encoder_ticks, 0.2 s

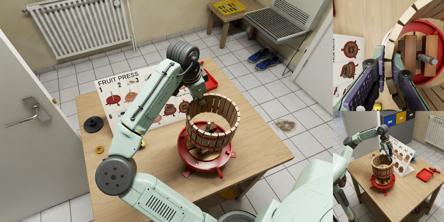R joints -19 108 60 98 -122 -98 26, 556 -312 275, -13 -30 -95, -89 46 -2, 10. Torso joints 589. Base. Camera 312 127 857, 42 -44 -80, -76 -65 -4
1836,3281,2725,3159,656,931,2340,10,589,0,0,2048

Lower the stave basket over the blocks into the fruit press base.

1840,3279,2729,3150,648,921,2342,0,589,0,0,2048
